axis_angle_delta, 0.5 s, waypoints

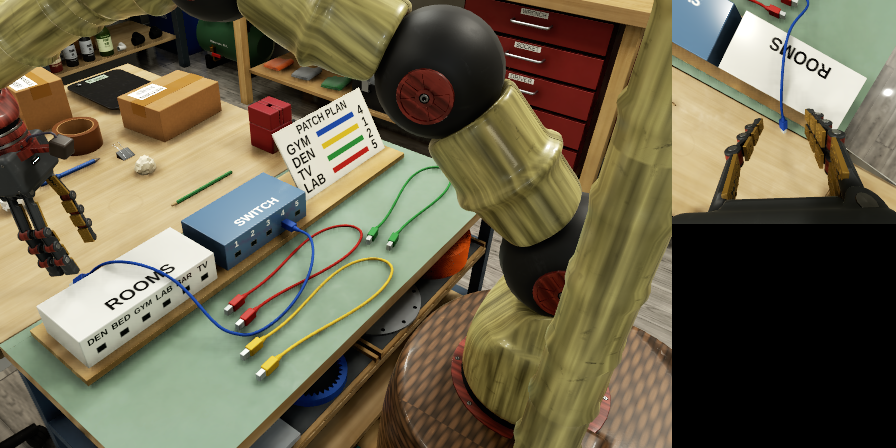R 685 190 106, -21 -12 -97, -50 86 0, 68. Base. Camera -49 496 670, 48 -64 -60, -79 -61 0

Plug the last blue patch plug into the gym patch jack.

position: 0.8 1.5 -1.1; rotation: -0.05 0.06 1.00 1.5
base: 0.0 0.0 0.0
